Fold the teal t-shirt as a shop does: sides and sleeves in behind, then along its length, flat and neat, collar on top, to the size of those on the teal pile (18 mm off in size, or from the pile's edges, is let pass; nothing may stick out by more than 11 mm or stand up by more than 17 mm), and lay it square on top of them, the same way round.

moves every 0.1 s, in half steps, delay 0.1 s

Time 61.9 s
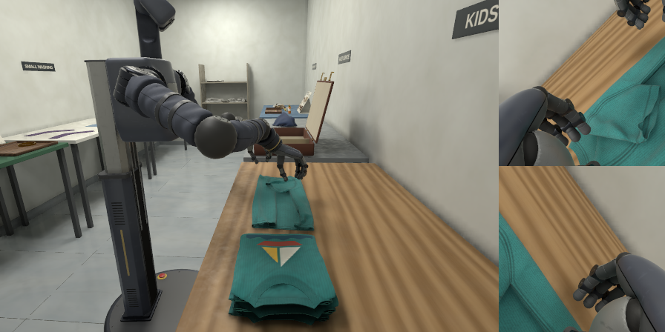C517 R540585492513599499592488537030t515524624i521569625m504569626r487570622l472572609e485531407 L515584543525597498407525527030t515476624i521431625m504431626r488430621l472428610e446566621

R512490563497482507500 L503492517503534501500
R512490563497480507500 L501492518502532499500
R512490563497480507500 L500492516502532499500
R514490562495482508500e533482555 L500492516503534501500
R512492563495482508500e531482558 L503492517503534501500
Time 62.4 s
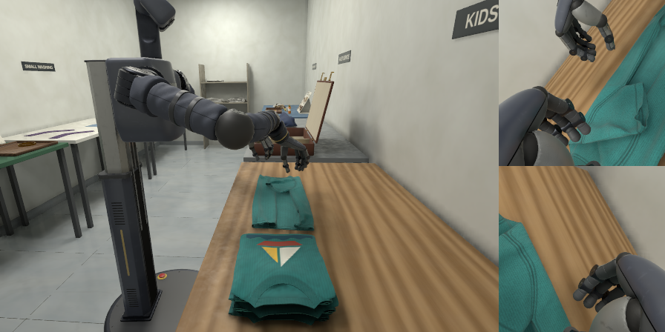C517 R543582511505600497584497554030t515524624i521569625m504569626r487570622l472572609e496528424 L515581548524597492422524558030t515476624i521431625m504431626r488430621l472428610e445549636

R515490563497482507500e526488559 L503492517503532501500
R514490562497482507500e524488558 L501494518501530502500
R513490560497482507500 L500492516501532502500
R512492558497482507500 L502492515503532501500
R512492558497484507500 L502492515503530501500
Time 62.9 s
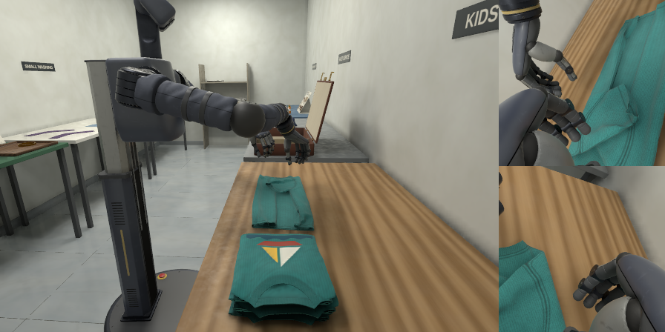C517 R547580527499600493574505567030t515524624i521569625m504569626r487570622l472572609e502525440 L516579552520597488442522579030t515476624i521431625m504431626r488430621l472428610e446537642

R511492557496484505500 L501492513503528501500
R510492555496484505500 L501494513503528501500
R510492550497484507500 L501494513503528501500
R510492548499486505500 L503494512501526502500
R510494543498488504500 L502494511501524502500
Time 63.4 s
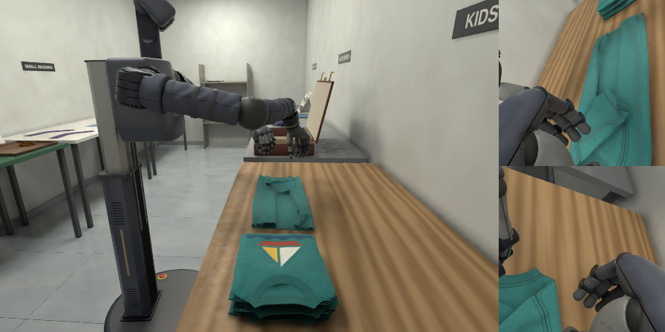C517 R549578541495599489563512577030t515524624i521569625m504569626r487570622l472572609e504524453 L516578556517598486462519591030t515476624i521431625m504431626r488430621l472428610e448533643

R509494541498488504500 L501494509502522499500
R508494540498488504500 L501494509502520499500
R506494536498490504500 L501494509503518501500
R507496531498490504500 L501496506503516501500
R507496526499492503500 L501496506501514502500
